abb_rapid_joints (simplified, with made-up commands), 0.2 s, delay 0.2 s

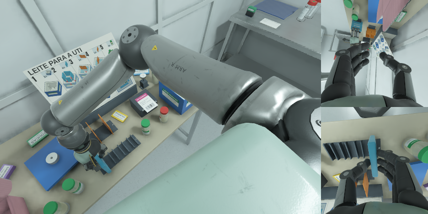R joints 88 -6 -118 88 -62 -1 83, 425 85 113, 0 1 -100, -20 98 1, 13, tips 0 -17 145, 23 13 146, 0 13 147, -23 13 146. L joints 43 103 -42 101 -61 47 -48, 442 461 411, 30 -64 -70, 91 42 0, 24, tips 0 21 145, 23 -20 146, 0 -20 146, -23 -20 146. Torso joints 919. Base. Camera 116 -34 784, 48 -30 -82, -53 -85 0
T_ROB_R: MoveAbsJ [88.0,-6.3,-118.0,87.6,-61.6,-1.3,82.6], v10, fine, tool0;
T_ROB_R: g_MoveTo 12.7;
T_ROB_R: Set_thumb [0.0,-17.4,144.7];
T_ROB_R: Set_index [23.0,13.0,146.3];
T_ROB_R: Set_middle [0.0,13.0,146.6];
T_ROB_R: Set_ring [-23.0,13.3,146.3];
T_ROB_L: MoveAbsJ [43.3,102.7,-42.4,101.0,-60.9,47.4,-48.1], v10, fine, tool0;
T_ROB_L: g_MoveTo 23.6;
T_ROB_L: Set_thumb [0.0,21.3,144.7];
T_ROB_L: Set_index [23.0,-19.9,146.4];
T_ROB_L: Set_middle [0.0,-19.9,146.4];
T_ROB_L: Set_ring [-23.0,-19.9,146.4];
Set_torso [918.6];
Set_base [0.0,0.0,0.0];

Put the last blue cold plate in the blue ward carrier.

T_ROB_R: MoveAbsJ [90.2,-5.3,-115.9,90.2,-63.5,-0.1,83.4], v150, fine, tool0;
T_ROB_R: g_MoveTo 0.0;
T_ROB_R: Set_thumb [0.0,8.6,131.8];
T_ROB_R: Set_index [23.0,1.0,141.3];
T_ROB_R: Set_middle [0.0,-2.0,140.6];
T_ROB_R: Set_ring [-23.0,0.3,141.3];
T_ROB_L: MoveAbsJ [43.4,102.8,-42.5,101.2,-60.8,47.4,-48.0], v10, fine, tool0;
T_ROB_L: g_MoveTo 24.1;
T_ROB_L: Set_thumb [0.0,21.8,144.8];
T_ROB_L: Set_index [23.0,-20.3,146.5];
T_ROB_L: Set_middle [0.0,-20.3,146.5];
T_ROB_L: Set_ring [-23.0,-20.3,146.5];
